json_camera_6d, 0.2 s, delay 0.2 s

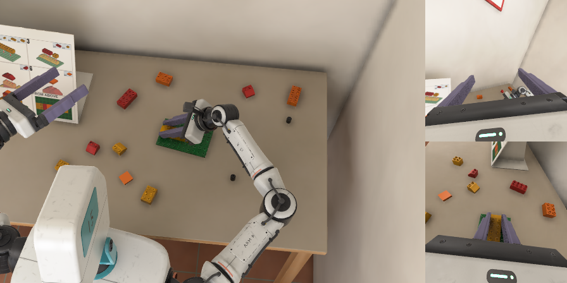R -145 -39 1678, -70 13 71, 27 -86 43, 30. L -350 -144 1300, 70 -59 39, 67 38 -63, 128. Base. Camera 1520, 2 -44 -90
{"right": {"position": [-0.145, -0.039, 1.678], "rotation": [-0.662, -0.494, -0.563, 0.275, -0.860, 0.430], "gripper": 0.030}, "left": {"position": [-0.350, -0.144, 1.300], "rotation": [-0.227, -0.707, -0.669, 0.674, 0.382, -0.632], "gripper": 0.128}, "base": [0.000, 0.000, 0.000]}

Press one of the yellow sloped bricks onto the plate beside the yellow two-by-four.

{"right": {"position": [-0.146, -0.037, 1.678], "rotation": [-0.665, -0.489, -0.565, 0.267, -0.862, 0.431], "gripper": 0.042}, "left": {"position": [-0.350, -0.144, 1.299], "rotation": [-0.227, -0.707, -0.669, 0.674, 0.382, -0.632], "gripper": 0.128}, "base": [0.000, 0.000, 0.000]}
